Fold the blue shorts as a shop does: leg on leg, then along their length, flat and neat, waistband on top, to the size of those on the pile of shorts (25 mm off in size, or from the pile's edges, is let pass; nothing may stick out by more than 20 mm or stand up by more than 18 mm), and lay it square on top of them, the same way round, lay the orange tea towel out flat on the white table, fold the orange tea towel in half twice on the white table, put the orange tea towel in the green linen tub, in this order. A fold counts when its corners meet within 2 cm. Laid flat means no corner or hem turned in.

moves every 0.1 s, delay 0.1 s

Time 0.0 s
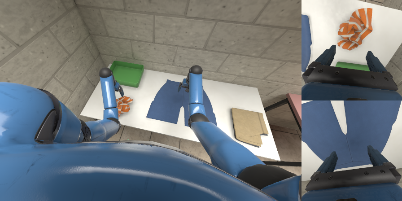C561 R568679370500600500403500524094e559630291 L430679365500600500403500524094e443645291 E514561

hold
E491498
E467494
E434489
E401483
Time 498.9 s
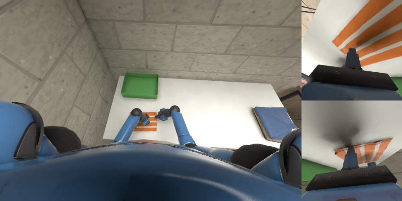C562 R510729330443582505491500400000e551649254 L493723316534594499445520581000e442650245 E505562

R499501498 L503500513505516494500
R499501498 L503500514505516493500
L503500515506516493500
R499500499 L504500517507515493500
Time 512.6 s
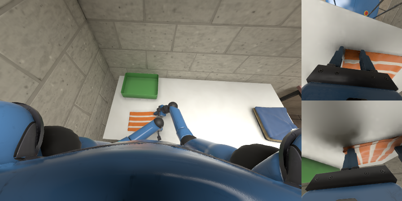C562 R507731339443582505491500400000e550647265 L506732301491600500400491500050e450650256 E505562

R500502500
R500502500
R500502500
hold
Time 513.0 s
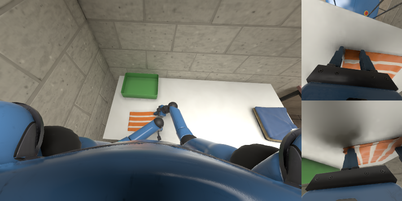C562 R507731339443582505491500400000e550647266 L506732301491600500400491500050e450650256 E505562

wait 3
L500500500
L500501500
L500502500
L500502500
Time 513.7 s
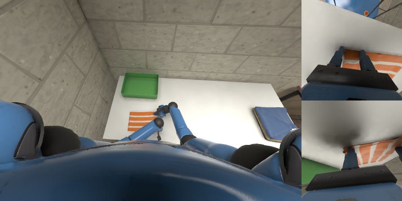C562 R507731339443582505491500400000e550647266 L506733301491600500400491500050e450650256 E505562

L500502500
L500502500
L500501501500500500493
L499501501
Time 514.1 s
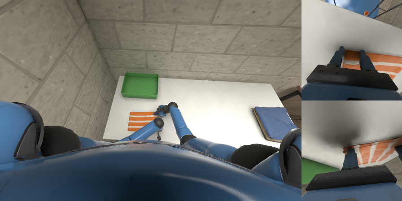C562 R507731339443582505491500400000e550647266 L506734301491600500400491500050e450650256 E505562

L498501500500500501486
L497501500
L497501500500500501493
L496502500500500502500
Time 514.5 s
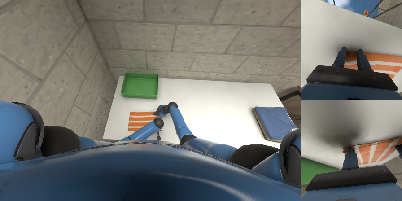C562 R507731339443582505491500400000e550647266 L505734301490600500400490500036e450650256 E505562

L495502500500500503493
L494502500500500503500
L494502500500500504493
L494502500500500505500
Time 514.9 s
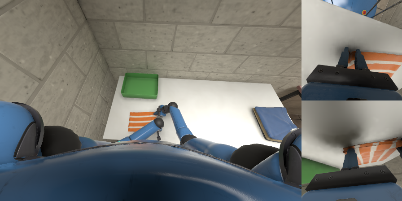C562 R507731339443582505491500400000e550647266 L504734302488599500401488500023e450650257 E505562

L494502500499500504492
L493503500499500504492
L494503500500500503500
L496502500500500502500
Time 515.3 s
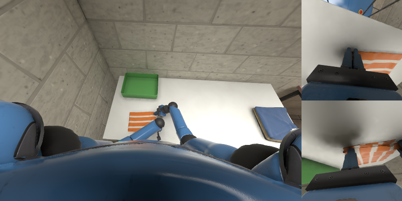C562 R507731339443582505491500400000e550647266 L502734302482598500402482500009e452650258 E505562

hold
hold
L498503500
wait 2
L498499500500500502500
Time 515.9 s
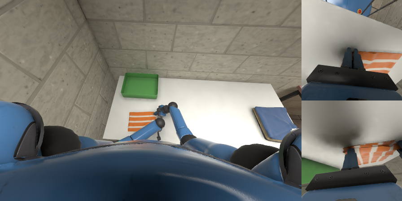C562 R507731339443582505491500400000e550647266 L502734302480598500402480500009e452650258 E505562

L497496500500500503500
L499494502500500505495
L501493504500500506500
L502495508499500506500
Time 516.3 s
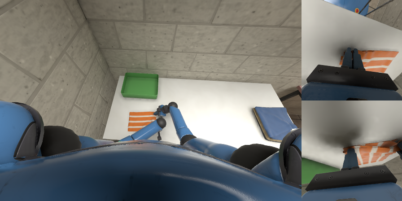C562 R507731339443582505491500400000e550647266 L501732302475597500403475500008e453649258 E505562

L502498511499500506500
L502500511
L502502509
L501504505
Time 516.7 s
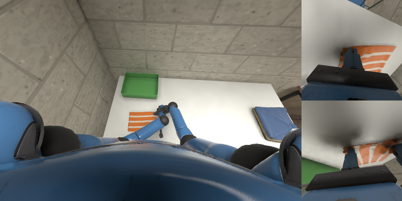C562 R507731339443582505491500400000e550647266 L502731306468595499405468500005e459648262 E505562

L500504501
hold
L500501500
hold
